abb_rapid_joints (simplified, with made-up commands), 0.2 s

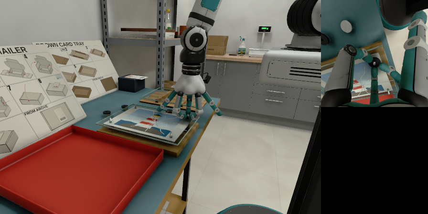R joints -36 29 133 0 18 -75, 360 218 47, 0 0 -100, -36 93 0, 23, tips 0 -20 132, 108 -35 134, 11 16 133, -11 15 133, -104 -34 137. Torso joints 763. Base. Camera 116 820 315, 48 -81 -34, -86 -51 3
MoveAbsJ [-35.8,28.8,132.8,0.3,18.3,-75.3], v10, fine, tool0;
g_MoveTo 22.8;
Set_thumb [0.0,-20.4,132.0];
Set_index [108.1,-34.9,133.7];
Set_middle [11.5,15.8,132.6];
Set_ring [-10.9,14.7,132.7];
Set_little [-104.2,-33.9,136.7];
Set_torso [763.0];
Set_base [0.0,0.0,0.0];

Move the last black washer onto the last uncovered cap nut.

MoveAbsJ [-35.6,25.4,133.5,0.2,21.2,-72.4], v150, fine, tool0;
g_MoveTo 8.2;
Set_thumb [0.0,-16.4,130.0];
Set_index [106.5,-35.1,134.3];
Set_middle [10.0,13.5,131.3];
Set_ring [-8.9,11.7,129.7];
Set_little [-106.7,-34.3,134.1];
Set_base [0.1,0.0,0.0];
